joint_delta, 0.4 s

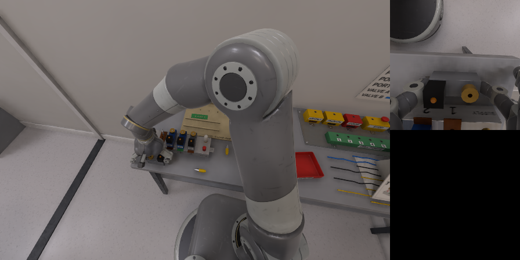R joints -39 28 29 116 -32 48 -26, 275 426 37, -1 0 -100, -6 100 0, 74, tips 0 -50 176, 30 99 175, 0 47 178, -30 99 175. Torso joints 693. Camera 9 174 731, 55 14 -83, 24 -97 0

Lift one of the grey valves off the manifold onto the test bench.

R498499499502496496502487t500498500i500500500m500500500r500500500
